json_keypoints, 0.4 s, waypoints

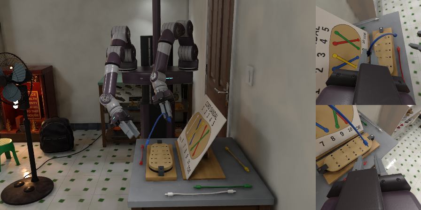R 608 -118 947, 57 58 -58, 80 -56 22, 34. L 557 41 1016, 71 19 -68, -16 -90 -41, 12. Base. Camera 1827 -19 1433, -96 1 -27, 1 100 -1
{"right": {"points": [539.8, -187.8, 1016.3, 586.6, -102.7, 940.9, 629.6, -132.9, 952.7]}, "left": {"points": [472.0, 18.0, 1097.3, 554.5, 26.5, 1009.2, 559.5, 55.0, 1022.3]}, "base": [0.0, 0.0, 0.000]}

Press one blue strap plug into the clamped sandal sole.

{"right": {"points": [538.8, -187.6, 1017.1, 585.6, -102.5, 941.7, 628.6, -132.7, 953.5]}, "left": {"points": [471.0, 18.2, 1098.3, 554.5, 31.7, 1012.6, 557.7, 50.0, 1021.0]}, "base": [0.1, 0.0, 0.000]}
